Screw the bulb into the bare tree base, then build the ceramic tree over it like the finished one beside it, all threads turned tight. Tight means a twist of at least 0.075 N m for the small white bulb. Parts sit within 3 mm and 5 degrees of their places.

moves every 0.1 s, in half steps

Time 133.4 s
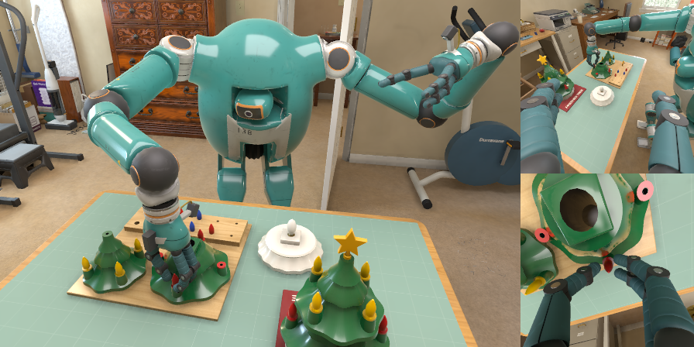C529 R460622370500600500589500454018t500482646i512517647m488517647e416560431 L579547433413540473472504596126t500575645i512426647m488426647e629580496

R500468500
R501462502500502500500
R503456516500508500500
R509456533500514500500
R514472554502522499500
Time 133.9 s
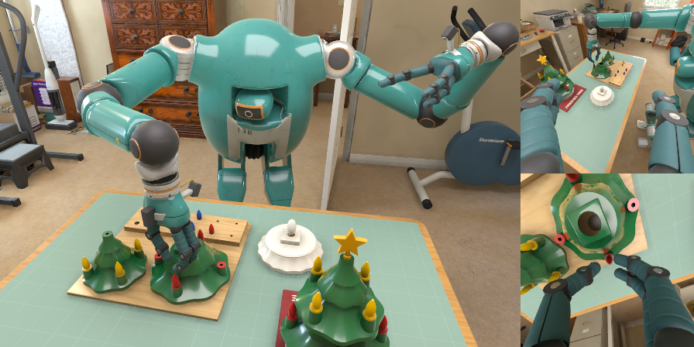C529 R461611373500600499586500449018t500482646i512517647m488518647e413556431 L579547433413540473472504596126t500575645i512426647m488426647e629580496

R516490575502530499500
R518500582502532499500
R519500584502534499500e466502517
R519500584502534499500
R519500584502534499500
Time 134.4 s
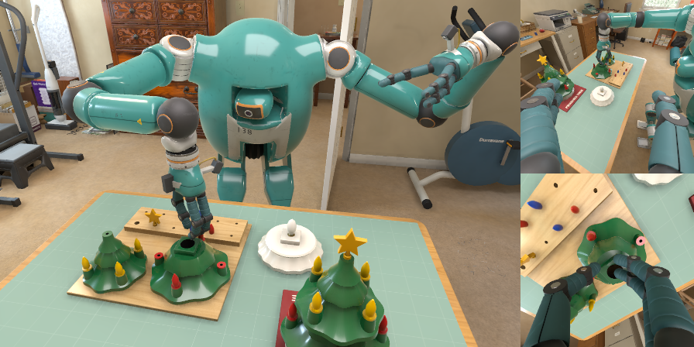C529 R466610396500600499567499425018t500482646i512517647m488518647e403557436 L579547433413540473472504596126t500575645i512426647m488426647e629580496

R521502584502534499500
R520504582502534499500
R518516576503532501500
R515530565503526501500
R509536539502516499500
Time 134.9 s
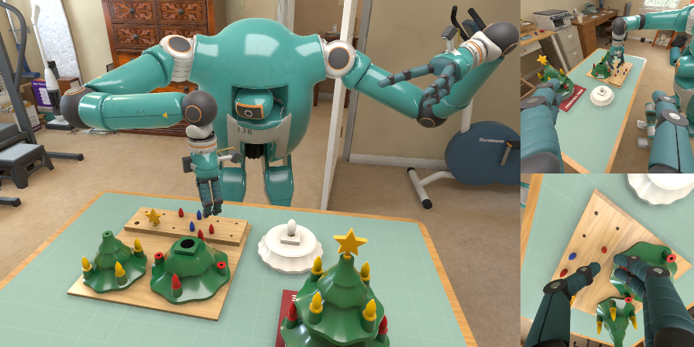C529 R471613417500600500542500409018t500482646i512517647m488518647e400562439 L579547433413540473472504596126t500575645i512426647m488426647e629580497

R504534513
R501522504
R500508500500500500500
hold
hold
hold
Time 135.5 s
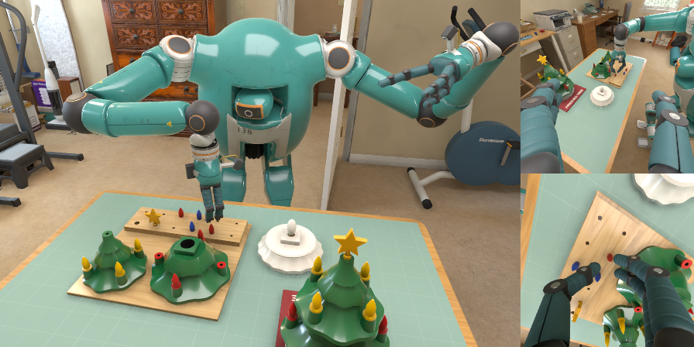C529 R472618419500600500539500408018t500482646i512517647m488518647e399565440 L579547433413540473472504596126t500575645i512426647m488426647e629580497

R498514494
R495530491
R496536495
R499534496
R500530500
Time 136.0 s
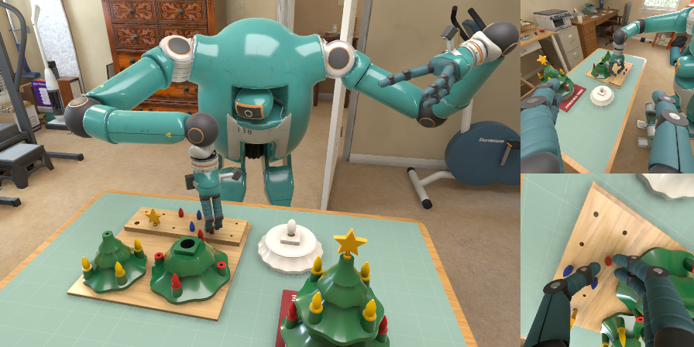C529 R471625418500600500539500408018t500482646i512517647m488518647e399568441 L579547433413540473472504596126t500575645i512426647m488426647e629580497

R500524500t500505500i500495500m500495500
R500514500t500506500i500494500m500494500
R500508500t500506500i500494500
Rt500506500i500494500m500494500
Rt500506500i500494500m500494500
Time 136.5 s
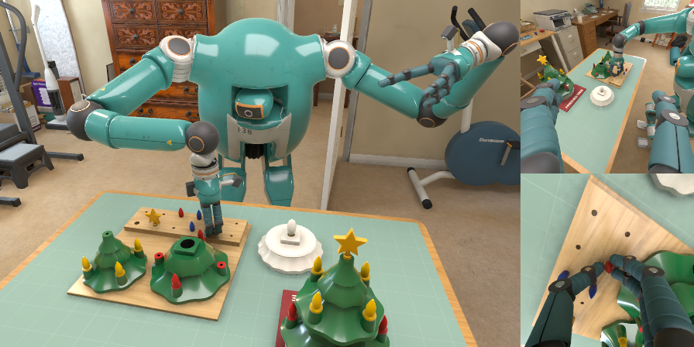C529 R471629418500600500540500408007t500488646i512511647m488512647e399570441 L579547433413540473472504596126t500575645i512426647m488426647e629580497

Rt500501499i500498499m500494499
Rt500502499i500497499m500498499
Rt500505498i500495498m500498499
Rt500506498m500500499
R500498500
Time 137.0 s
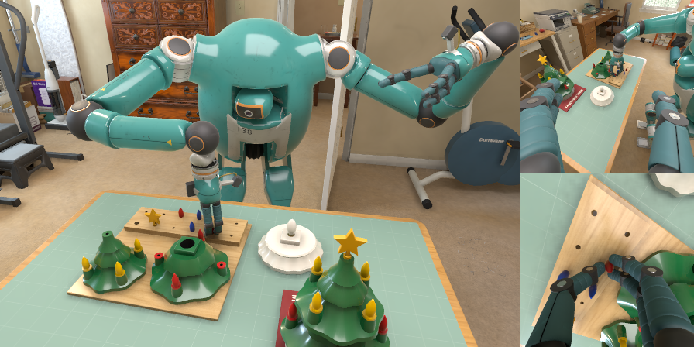C529 R471629418500600500540500408003t500490646i512511648m488508646e399570441 L579547433413540473472504596126t500575645i512426647m488426647e629580497

R500488500m500499499
R499472498
R503454491500502500500
R508446479500506500500e510468484
R513454449500510500500
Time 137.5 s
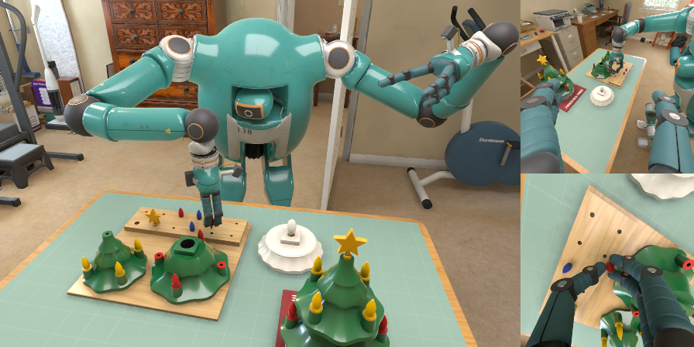C529 R472620415500600500538500407002t500490646i512511648m488508646e400565439 L579547433413540473472504596126t500575645i512426647m488426647e629580497

R519464424500516500500
R523472415502518499500
R523476410500518500500
R523480415500518500500
R519482424498516501500
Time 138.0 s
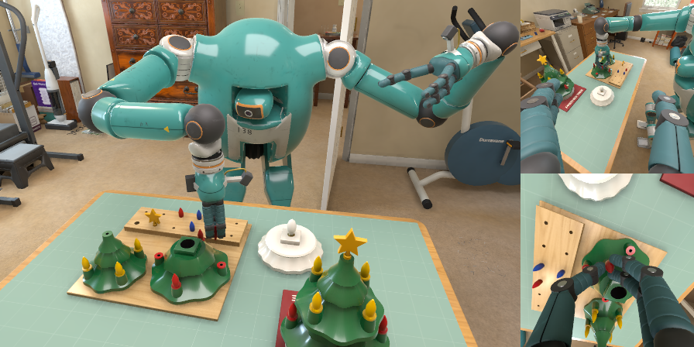C529 R478612393500600501522501402002t500490646i512511648m488508646e414561432 L579547433413540473472504596126t500575645i512426647m488426647e629580497

R515486443498514501500
R510490461498510501500
R504496480
Ri500494497m500500501
hold
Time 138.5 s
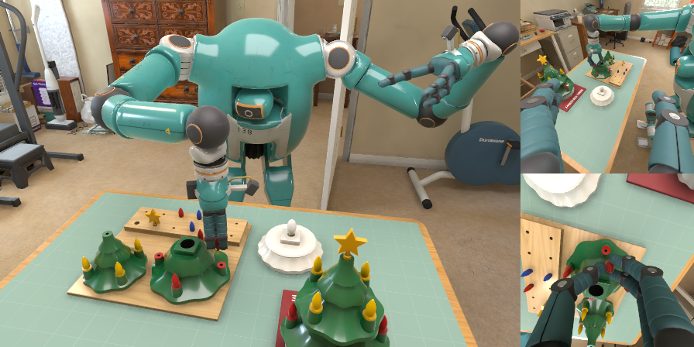C529 R480610383500600500515500401002t500490646i512511648m488508646e421559429 L579547433413540473472504596126t500575645i512426647m488426647e629580497

hold
hold
R504510505
R507522508
R506530506
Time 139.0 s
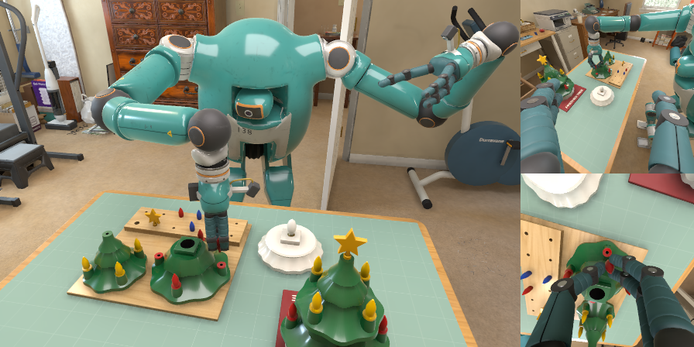C529 R481612384500600500515500401002t500490646i512511647m488508647e421560430 L579547433413540473472504596126t500575645i512426647m488426647e629580497

R503534503
R501532502
R500528500
R500522500
R500516500e498500501
